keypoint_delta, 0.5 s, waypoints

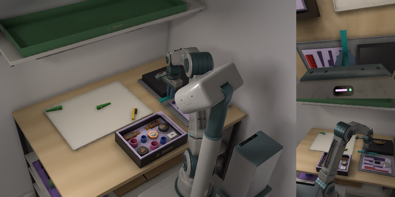R 166 1089 1366, 0 100 0, -58 0 82, 13. Base. Camera 1145, 3 63 77, 100 -4 0

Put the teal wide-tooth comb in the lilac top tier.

R570522530493500512508500491 B500500500
